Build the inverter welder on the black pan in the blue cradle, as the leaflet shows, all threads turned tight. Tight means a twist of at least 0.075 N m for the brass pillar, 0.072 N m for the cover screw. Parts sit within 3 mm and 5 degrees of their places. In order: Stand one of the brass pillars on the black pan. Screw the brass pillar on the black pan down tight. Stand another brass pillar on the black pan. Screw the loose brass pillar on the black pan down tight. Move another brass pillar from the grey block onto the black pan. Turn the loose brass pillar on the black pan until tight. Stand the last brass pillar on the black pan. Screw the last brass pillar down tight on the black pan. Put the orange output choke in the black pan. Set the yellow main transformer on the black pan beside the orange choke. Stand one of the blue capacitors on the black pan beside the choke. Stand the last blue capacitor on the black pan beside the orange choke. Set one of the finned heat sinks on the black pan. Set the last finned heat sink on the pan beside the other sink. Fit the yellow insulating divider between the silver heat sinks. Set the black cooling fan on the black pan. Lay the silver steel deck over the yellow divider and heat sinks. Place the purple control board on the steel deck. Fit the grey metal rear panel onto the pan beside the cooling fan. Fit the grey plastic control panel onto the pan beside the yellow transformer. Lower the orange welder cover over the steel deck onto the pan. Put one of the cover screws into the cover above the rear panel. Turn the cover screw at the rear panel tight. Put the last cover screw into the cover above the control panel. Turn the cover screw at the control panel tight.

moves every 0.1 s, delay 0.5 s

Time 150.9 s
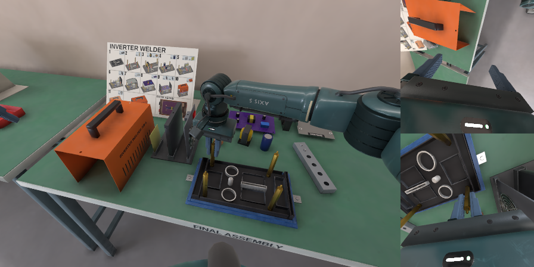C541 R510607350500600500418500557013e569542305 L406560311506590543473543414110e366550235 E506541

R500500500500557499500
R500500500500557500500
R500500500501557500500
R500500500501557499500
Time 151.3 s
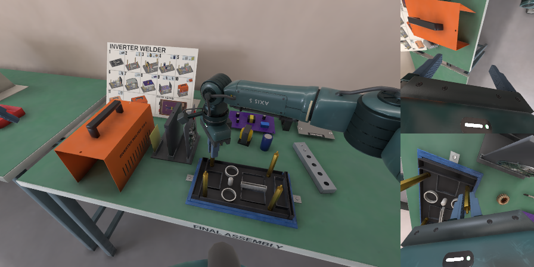C541 R510607350500600500490500599013e569542305 L406560311506590543473543414110e366550235 E506541

R500500500500557500500
R500500500500557500500e499495501
R500500500500557500500
R500500500500557500500
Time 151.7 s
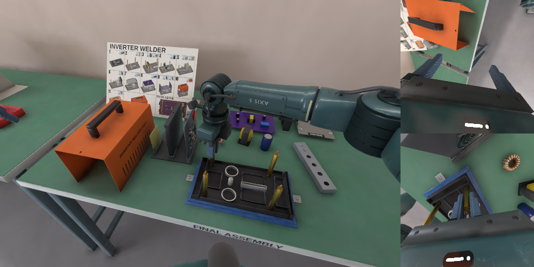C541 R510607350500600500568500573013e569542305 L406560311506590543473543414110e366550235 E506541

R500500500500558499500
R500500500500557499500
R500500500500557500500
R500500500500557499500
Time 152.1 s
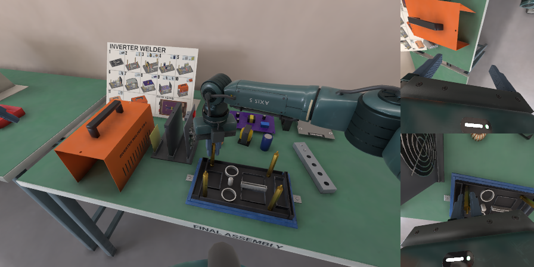C541 R510607350500600500600500496013e569540305 L406559311506590543473543414110e366550236 E506541

R500500500500557499500
R500500500500553500500
R500500500500533500500
R500500500500512500500
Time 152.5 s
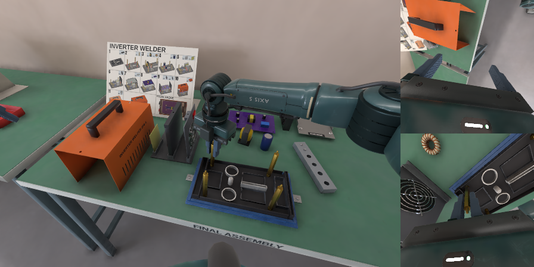C541 R510607350500600500562500421013e569540305 L406559311506590543473543414110e366550236 E506541

hold
hold
R500500500500500500510
R500500500500500500507
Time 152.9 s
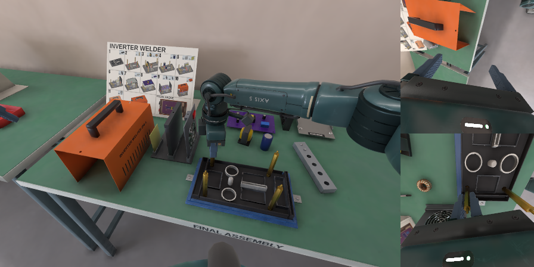C541 R510607350500600500487500401013e569539305 L406559311506590543473543414110e366550236 E506541

hold
hold
R500499500
R500491500
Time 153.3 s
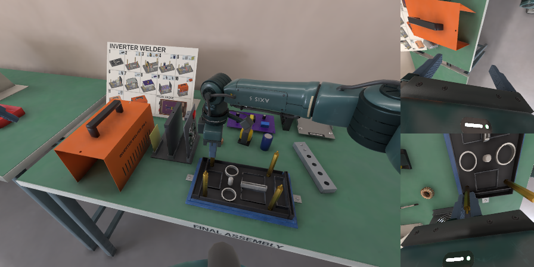C541 R510607350500600500483500402013e569539305 L406559311506590543473543414110e366550236 E506541

R500480500
R500468500
R500462500
R500466500
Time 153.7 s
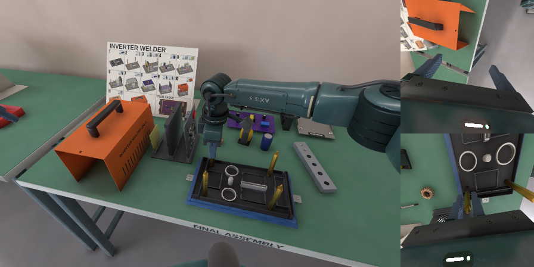C541 R510607350500600500483500402020e569539305 L406559311506590543473543414110e366550236 E506541

R500474500
R500486500
hold
hold
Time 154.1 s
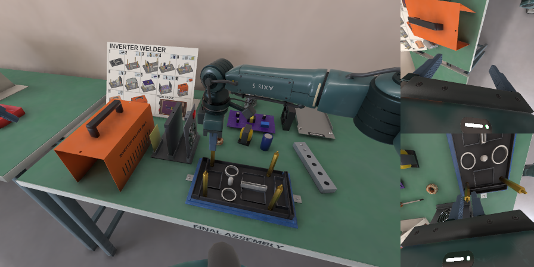C541 R510594350500600500483500402020e569533304 L406559311506590543473543414110e366550236 E506541

hold
R509498505502493499530
R518496510503486498500
R523498516504479497500
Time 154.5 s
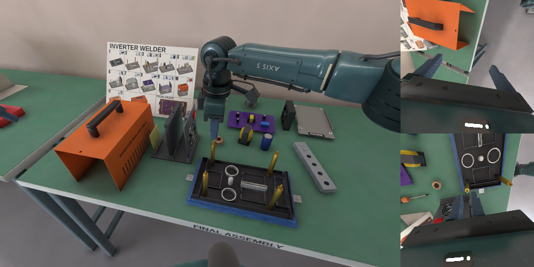C541 R510587350500600500483500402020e569529304 L406559311506590543473543414110e366550236 E506541

R524502520506474496500
R522507522506471495500
R517511523506470493500
R510516523506469492500
R504520523505469492500
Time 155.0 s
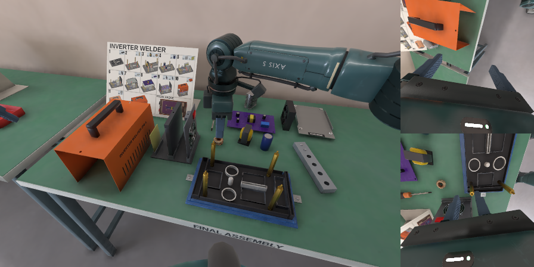C541 R516586354502600504502504400043e572529303 L406559311506590543473543414110e366550236 E506541

R498524524504470492500
R493527524505471491500
R488530522505472490500
R485530520504474490500
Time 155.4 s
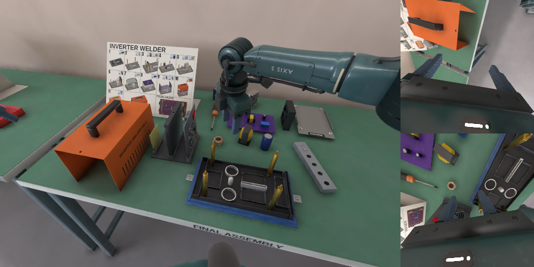C541 R524591364507599515546510412050e573531303 L406559311506590543473543414110e366550236 E506541

R486525515503480492500
R489517509502486495500
R494508504501493497500
hold
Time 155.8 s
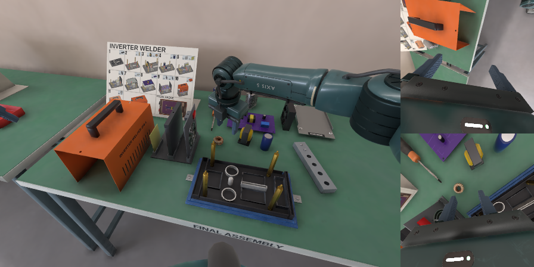C541 R522602374512596526581506441050e565538305 L406559311506590543473543414110e366550236 E506541

hold
hold
R501508502500500501500
R501516504
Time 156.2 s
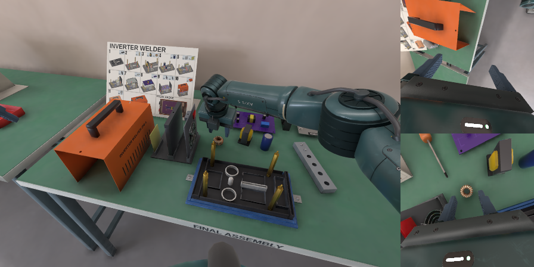C541 R517610379514594531592499461050e557543306 L406559311506590543473543414110e366550236 E506541

R501520505
R501519505
R502517505
R502512504
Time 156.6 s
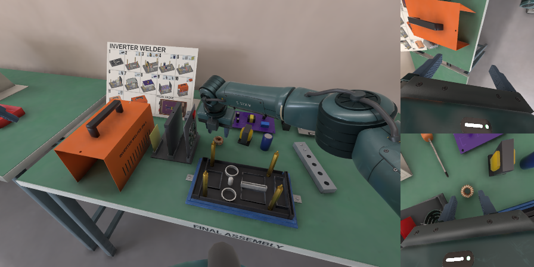C541 R517611379514594531592500461050e556544306 L406559311506590543473543414110e366550236 E506541

R501506502
R500502501
hold
R500500500500499500460
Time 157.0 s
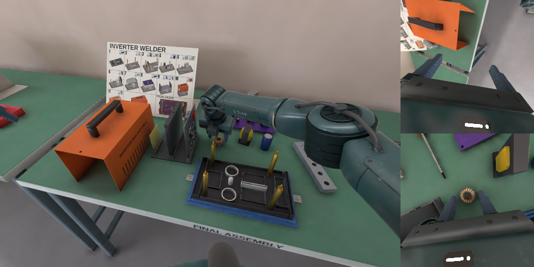C541 R518620382513594531592500461050e553549305 L406559311506590543473543414110e366550236 E506541

R501500500500500500460
R500500500500500500460
R500500499500500500462
hold
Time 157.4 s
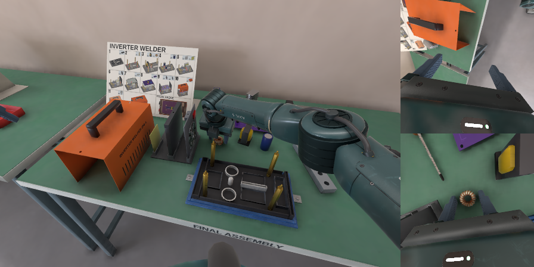C541 R518621382513594531592500461050e551551305 L406559311506590543473543414110e366550236 E506541

R500500500
hold
hold
R500493500
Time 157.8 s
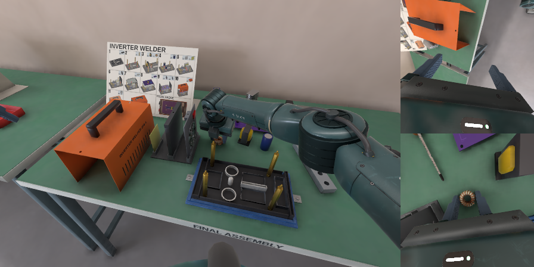C541 R518621382513594531592500461037e552550305 L406559311506590543473543414110e366550236 E506541

R500486500
R500484501
R499487500
R500492500
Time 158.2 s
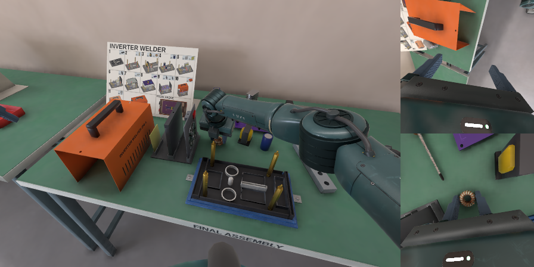C541 R518621382513594531592500461037e552550305 L406559311506590543473543414110e366550236 E506541

hold
hold
hold
R500490500
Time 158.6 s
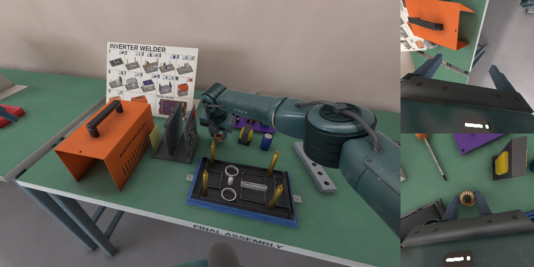C541 R518616382513594531592500461037e553548305 L406559311506590543473543414110e366550236 E506541

R500480500
R501475498500497500500
R504476494499494500500
R512480484498488501500
R520484471498481501500
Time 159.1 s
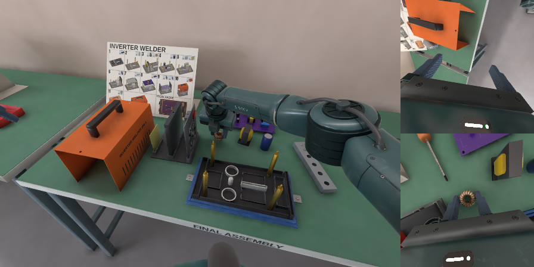C541 R518615382513594531592500461037e554546305 L406559311506590543473543414110e366550235 E506541

R524488459498476500500
R522492451498473500500e562483481
R514498446499470501500
R505503443500468501500
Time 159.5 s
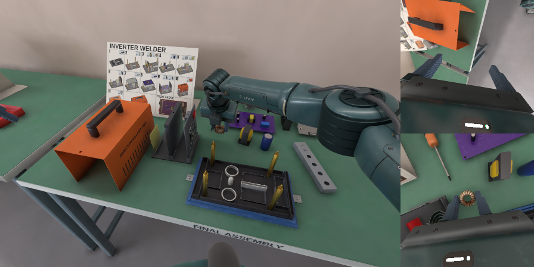C541 R519604380511594532595500468037e564539305 L406559311506590543473543414110e366550235 E506541

R493510446501469500500
R484516450501472500500
R483517462501480500500
R488513475501489501500
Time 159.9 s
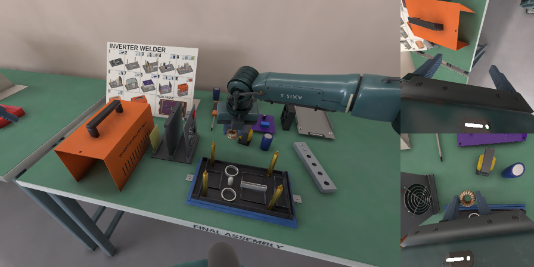C541 R529600361498595531600500504037e590532297 L406559311506590543473543414110e366550235 E506541

R493508487500495501500
R498503495
hold
hold
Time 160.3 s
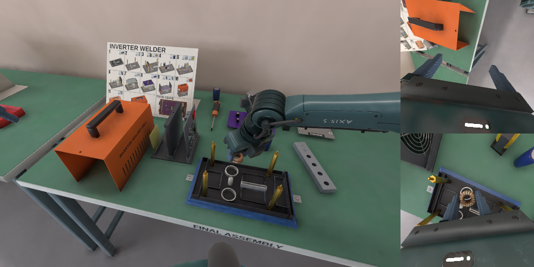C541 R525605339485594529589500546037e600535292 L406559311506590543473543414110e366550235 E506541

R500505499
R500510498
R500511499
R499510500
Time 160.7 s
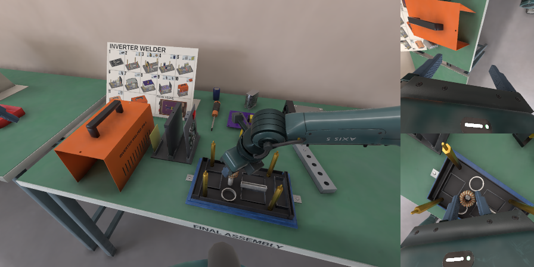C541 R522608334482594529585501552037e600536292 L406559311506590543473543414110e366550235 E506541

R500511500
R500512499e496504502
R500513499e497504503
R500512500
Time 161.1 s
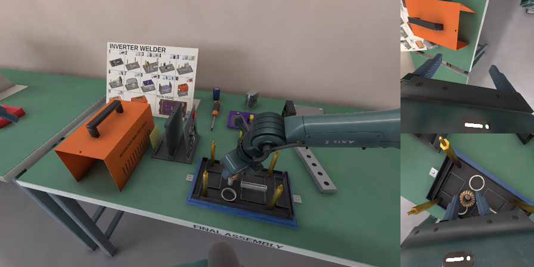C541 R522611333482594529585501552037e600538292 L406559311506590543473543414110e366550235 E506541

R500508500
R500503500
hold
hold
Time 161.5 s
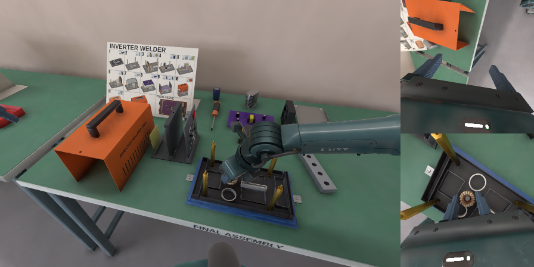C541 R522615333482594529585501552037e599540293 L406559311506590543473543414110e366550236 E506541

R500501500500500500510
R500501500500500500509
hold
hold
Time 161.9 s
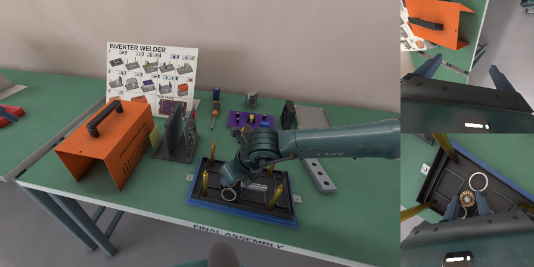C541 R522618333482594529585501552037e599541293 L406559311506590543473543414110e366550236 E506541

R500495500
R500488500
R500483501
R500483500
R500487500
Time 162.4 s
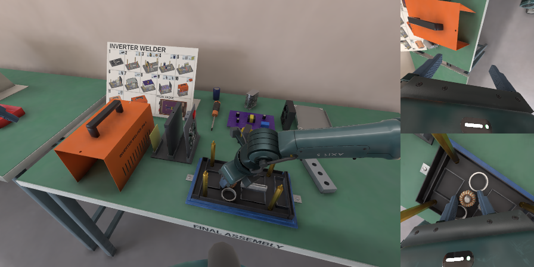C541 R522618333482594529585501552046e599541293 L406559311506590543473543414110e366550236 E506541

R500494500
hold
hold
R504492509500499500518
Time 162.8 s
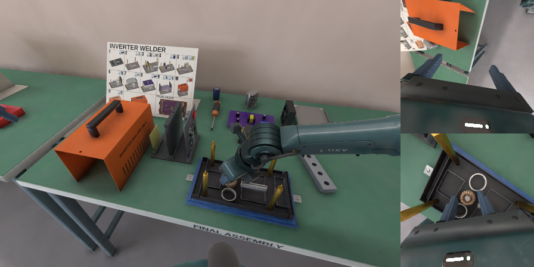C541 R522613333482594529586501552046e600538293 L406559311506590543473543414110e366550236 E506541

R509483519500497501500
R517478529501492502500
R523477537501488502500
R528480542501486503500
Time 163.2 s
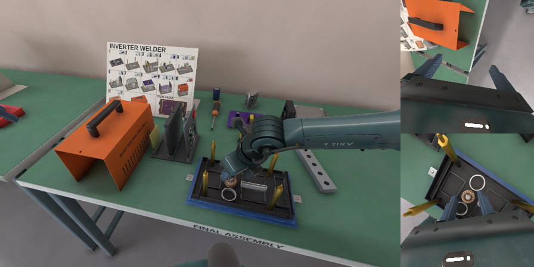C541 R522611333482594529585501552046e600537293 L406559311506590543473543414110e366550236 E506541

R529486544502484504500
R529494545504482505500
R528500546505481505500
R525508545505482504500
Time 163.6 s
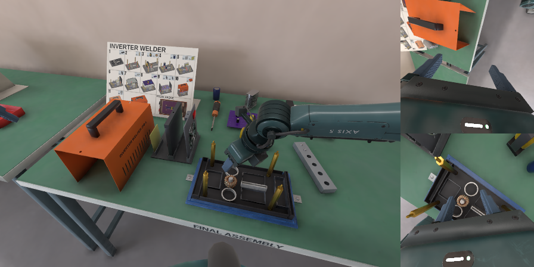C541 R528604343478593528581502559064e603535290 L406559311506590543473543414110e366550236 E506541

R521513544505484504500
R515514534504488503500
R509512523503493501500
R504506512
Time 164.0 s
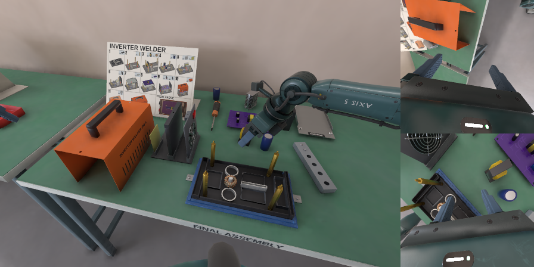C541 R540598362465590525564504577064e604540290 L406559311506590543473543414110e366550236 E506541

R501502504501500500500
hold
hold
R496507503
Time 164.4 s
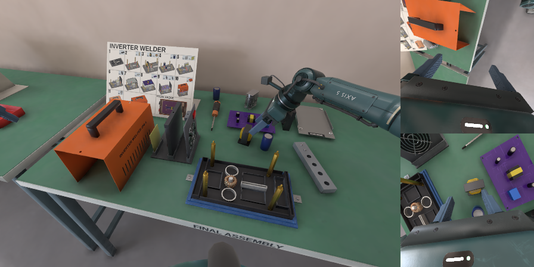C541 R548603378456587522548503588064e596547295 L406559311506590543473543414110e366550235 E506541

R492515506500500499500
R489520507
R489520506
R490518505
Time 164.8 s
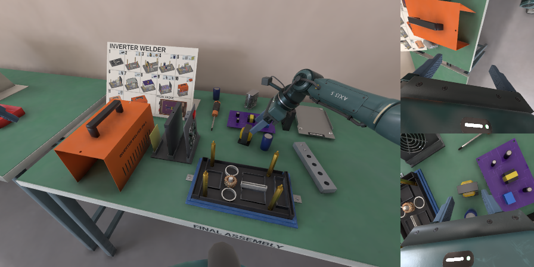C541 R549604381455587522546501589064e592548296 L406559311506590543473543414110e366550236 E506541

R493514504
R496507502
hold
hold
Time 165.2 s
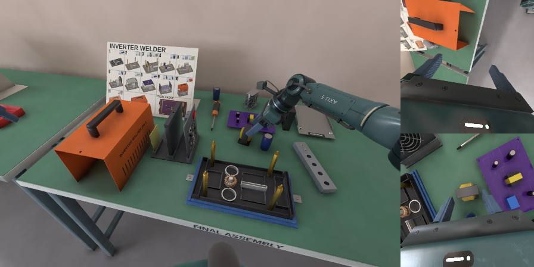C541 R546611383456587522546501589064e586552299 L406559311506590543473543414110e366550235 E506541

R501500500500501500460
R500500500500501500460
R500500500500500500460
R500500500500500500490
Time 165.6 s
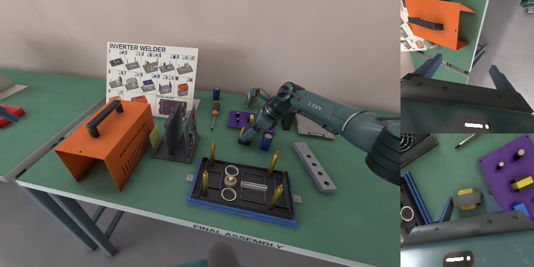C541 R543616384456587522546501589064e582554300 L406559311506590543473543414110e366550236 E506541

R500500500500500500490
R500500500500500500490
hold
hold
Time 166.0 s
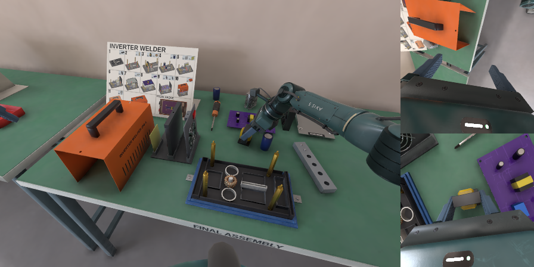C541 R543616385456587523547500588054e583554300 L406559311506590543473543414110e366550236 E506541

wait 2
R500493500
R500486500
R500482501
R499484500
R500490500
R500496500
hold
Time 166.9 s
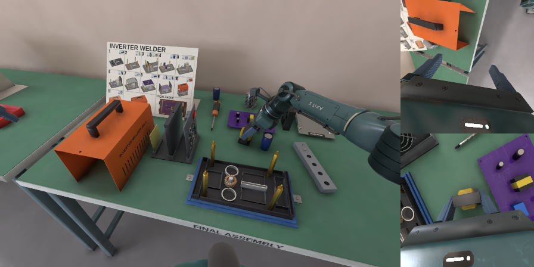C541 R543614384456587522547501588054e583554299 L406559311506590543473543414110e366550235 E506541

hold
hold
hold
R494490493500499500500
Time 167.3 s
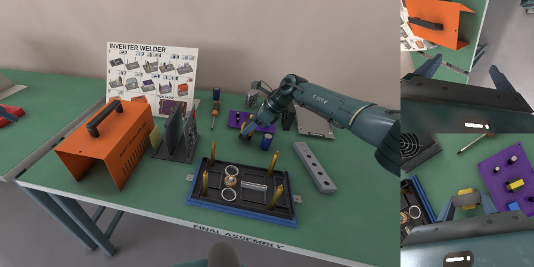C541 R543609384456587523547501588054e584551300 L406559311506590543473543414110e366550235 E506541

R487481483501498500500
R484476470501497500500e531481488
R484477457500496500500
R485480450500495500500
R485484447500494500500
R482486447499494500500
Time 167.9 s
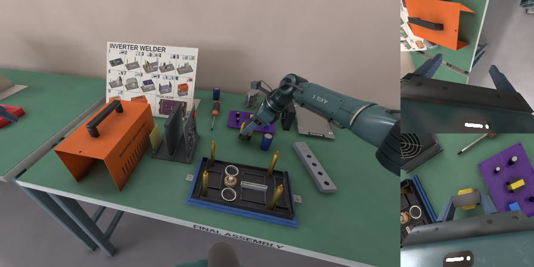C541 R542608383456587522546501589054e585550299 L406559311506590543473543414110e366550235 E506541

R477487449499493500500
R469486455500493501500
R462485462500493501500
R460486473500493500500e487490510
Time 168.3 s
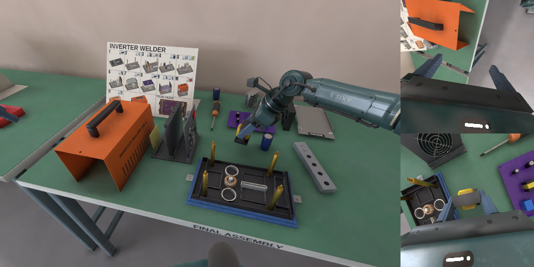C541 R534598363455587520540499592054e603542290 L406559311506590543473543414110e366550235 E506541

R464491482500494500500e482492513
R476501492e487498509
R488512497500498501500e493505505
R496525500
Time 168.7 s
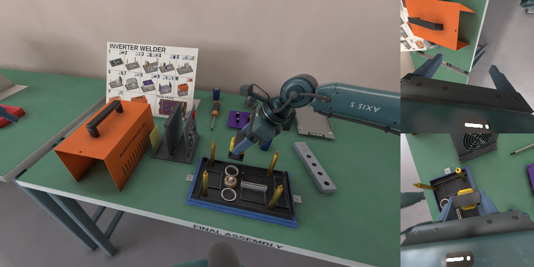C541 R522593343453587515531500595054e606538288 L406559311506590543473543414110e366550235 E506541

R500534500
R501532500
R500522501
R500512500
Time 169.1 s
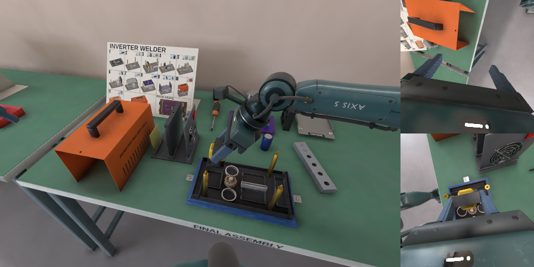C541 R509591336452587512524500597054e600536292 L406559311506590543473543414110e366550236 E506541

hold
hold
hold
hold
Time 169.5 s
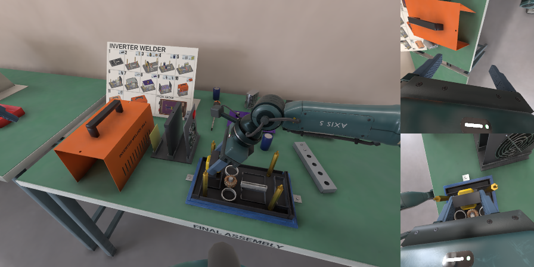C541 R509605336451587511523500597054e599543293 L406559311506590543473543414110e366550235 E506541

hold
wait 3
R500503499
R501507498500501500500
R501509498
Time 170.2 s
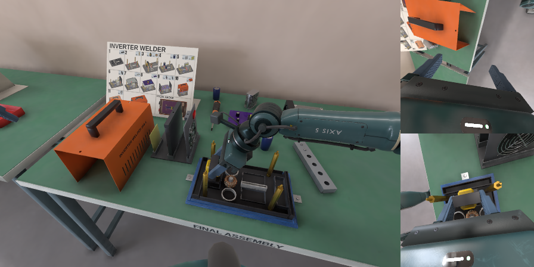C541 R508607336451587512523500597054e599544293 L406559311506590543473543414110e366550235 E506541

R500508499
R500508500
R500507500
R500504500
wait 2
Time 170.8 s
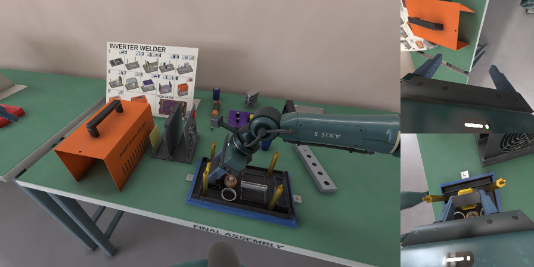C541 R509610336452587512524500597054e599546293 L406559311506590543473543414110e366550236 E506541

R500502499500500500510
R500502499500500500506
hold
hold
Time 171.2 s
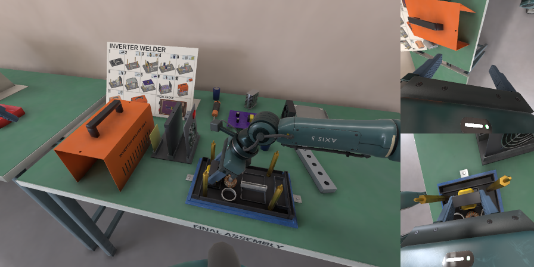C541 R509612336451587512524500597054e599547293 L406559311506590543473543414110e366550236 E506541

R502496500
R505489499
R509481498
R513476497
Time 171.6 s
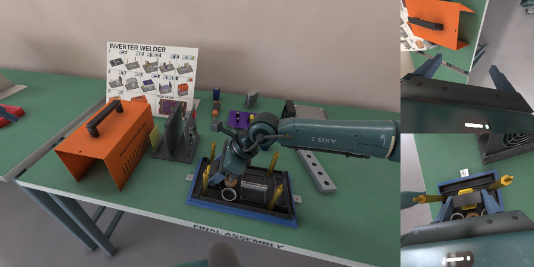C541 R509613335451587512524501597060e599547293 L406559311506590543473543414110e366550236 E506541

R514476497
R511480498
R507487498
hold
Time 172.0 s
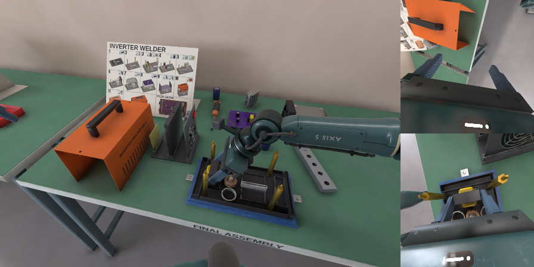C541 R511608335451587512524501597060e601545292 L406559311506590543473543414110e366550236 E506541

hold
hold
hold
hold
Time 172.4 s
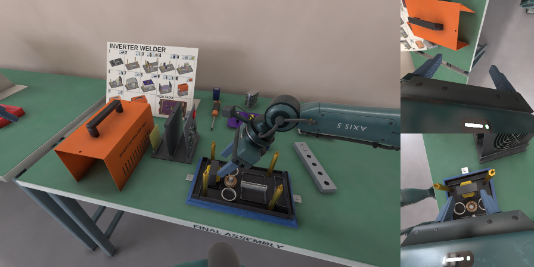C541 R516600334451587512524500597060e605541288 L406559311506590543473543414110e366550236 E506541

R500501501
hold
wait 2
R510497507499500498489
R521494516499499496500e502494499
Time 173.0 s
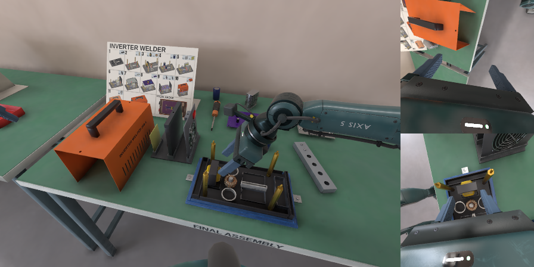C541 R516600334451587512524501597060e605541288 L406559311506590543473543414110e366550236 E506541

R531493526499499493500e498489501
R537494534498499489500
R539495538497499487500
R540498540496498485500
R542504539496498484500
